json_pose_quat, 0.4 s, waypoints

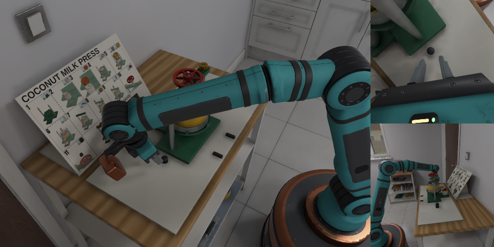R 614 466 63, -12 -37 -92, -95 31 0, 33. Camera 183 838 792, 44 -53 -72, -77 -64 0
{"arm": {"position": [0.614, 0.466, 0.063], "rotation": [0.162, 0.575, -0.793, 0.119], "gripper": 0.033}}

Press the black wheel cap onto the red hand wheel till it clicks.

{"arm": {"position": [0.611, 0.452, 0.046], "rotation": [0.161, 0.575, -0.793, 0.118]}}
